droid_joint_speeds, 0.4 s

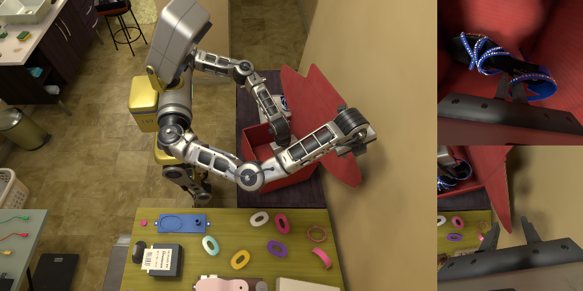R joints 94 37 -54 58 69 -97 -87, 626 -315 441, 44 11 -89, 87 20 45, 46. L joints 81 -13 -103 55 78 -56 -5, 509 -172 135, 28 -26 -92, 95 23 22, 10. Torso joints 470. Base. Camera 215 -675 1113, -2 53 -85, 100 -6 -5

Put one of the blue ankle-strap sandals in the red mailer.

[0.00, 0.00, 0.00, 0.00, 0.00, 0.00, 0.00, 0.58, 0.00, 0.00, -0.01, 0.01, -0.02, 0.01, 0.02, 0.74, 0.000, 0.000, 0.000, 0.000]
